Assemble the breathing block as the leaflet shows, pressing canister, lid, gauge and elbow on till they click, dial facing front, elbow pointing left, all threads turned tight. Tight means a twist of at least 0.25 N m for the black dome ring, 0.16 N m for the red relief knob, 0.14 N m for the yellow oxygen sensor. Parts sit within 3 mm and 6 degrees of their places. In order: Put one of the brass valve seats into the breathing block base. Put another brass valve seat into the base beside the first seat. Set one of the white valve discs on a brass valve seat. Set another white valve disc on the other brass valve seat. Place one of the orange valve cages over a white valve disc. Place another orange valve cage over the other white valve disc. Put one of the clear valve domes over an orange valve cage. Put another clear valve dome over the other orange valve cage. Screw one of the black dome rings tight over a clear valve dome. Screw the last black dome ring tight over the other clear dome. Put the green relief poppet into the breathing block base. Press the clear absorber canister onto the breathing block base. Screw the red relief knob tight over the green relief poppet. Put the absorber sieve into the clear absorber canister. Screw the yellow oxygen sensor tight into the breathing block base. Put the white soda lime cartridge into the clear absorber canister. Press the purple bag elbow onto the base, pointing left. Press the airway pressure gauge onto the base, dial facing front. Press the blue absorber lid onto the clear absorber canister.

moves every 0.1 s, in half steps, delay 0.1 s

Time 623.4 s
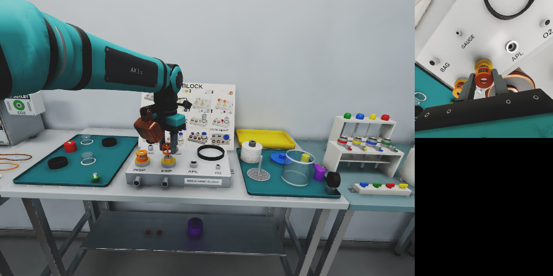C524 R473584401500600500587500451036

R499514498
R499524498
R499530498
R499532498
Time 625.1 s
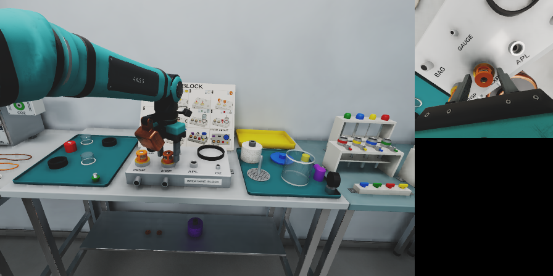C524 R473589401500600500587500450057

R429406513
R393426522
R365452527
R351474530
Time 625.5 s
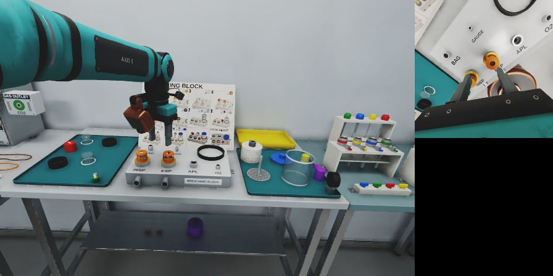C524 R464575404500600500587500450057

R344488530
R342496531
R341498532
R341498532501498502500
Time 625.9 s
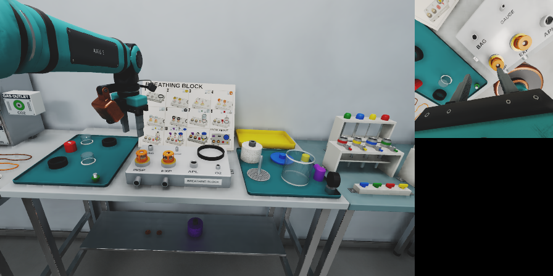C524 R440572409501600500587499450057

R342498534
R342500531
R351516530
R370542526
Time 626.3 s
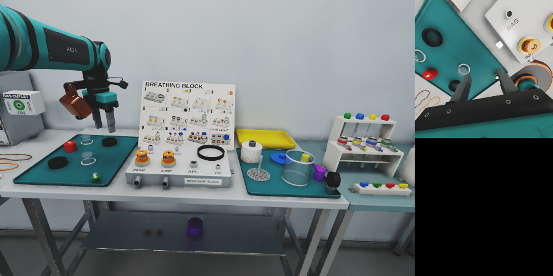C524 R415572414501600500587499451057

R399574520
R430602514
R458608508
R480596502
